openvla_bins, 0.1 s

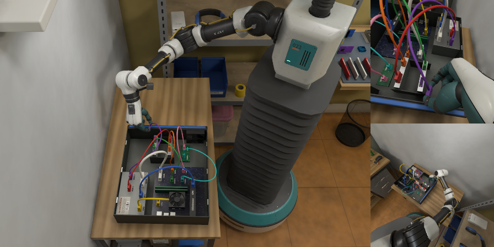R -155 11 1329, 43 46 77, -22 89 -41, 10, tips 15 29 124, 15 62 125, 7 45 62, -10 43 56, -22 42 51. Base. Camera 1215, 0 -59 -81

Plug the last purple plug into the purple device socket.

130 134 127 119 124 121 0 128 128 128 128 128 128 128 128 128 128 128 128 128 128 128 128 128 128
